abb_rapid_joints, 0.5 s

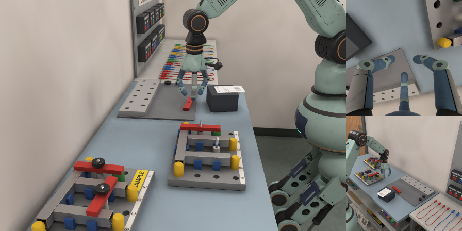R joints -16 26 98 -5 49 -19, 483 130 966, 1 -2 -100, 79 61 -1, 45, tips 0 -31 146, 26 16 146, -26 15 147. Torso joints 277. Base. Camera 425 1221 1370, 11 -91 -41, -99 -12 0
MoveAbsJ [-15.5,25.6,97.6,-4.7,49.1,-19.4], vmax, fine, tool0;
g_MoveTo 45.2;
Set_thumb [0.0,-31.0,146.4];
Set_index [26.1,15.6,146.3];
Set_middle [-26.3,15.4,146.7];
Set_torso [276.5];
Set_base [0.0,0.0,0.0];

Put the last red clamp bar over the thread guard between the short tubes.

MoveAbsJ [-6.8,26.6,97.7,-2.3,47.7,-8.5], vmax, fine, tool0;
Set_thumb [0.0,-31.0,146.2];
Set_index [27.1,16.3,146.0];
Set_middle [-26.6,15.5,146.8];
Set_base [0.0,0.2,0.0];
